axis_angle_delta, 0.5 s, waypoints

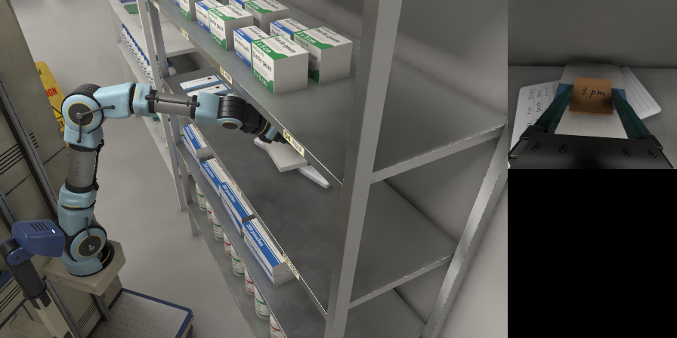R 517 -703 1008, 52 -65 -56, -78 -62 0, 75. Camera -431 -924 1664, 73 29 -62, 34 -94 -4

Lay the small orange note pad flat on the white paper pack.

position: -0.1 0.4 0.2; gripper: 8.0
